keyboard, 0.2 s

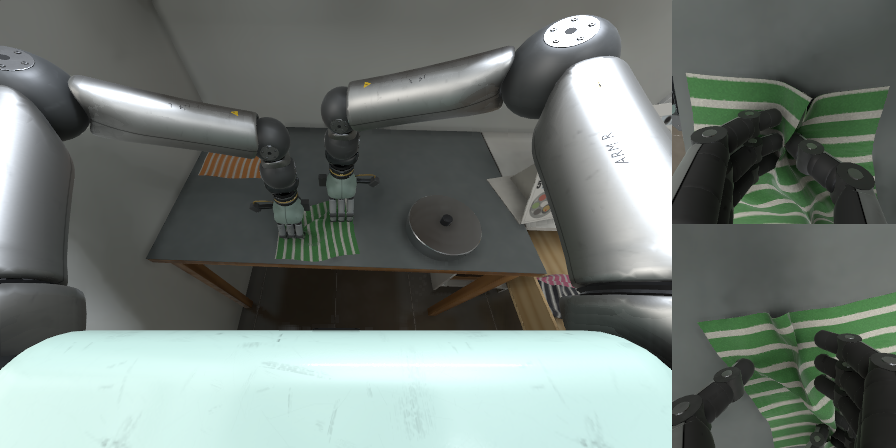R 14 543 395, 0 100 -2, 2 -2 -100, 54, tips 0 -36 145, 23 35 147, 0 35 147, -23 35 147. L -121 576 338, 0 100 -3, 0 3 100, 0, tips 0 10 145, 23 -11 146, 0 -8 145, -23 -11 147. Base. Head 0 58. Camera 1375, 0 85 53, 100 0 0

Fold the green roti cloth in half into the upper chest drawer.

R> d1 s15 z2 L> x1
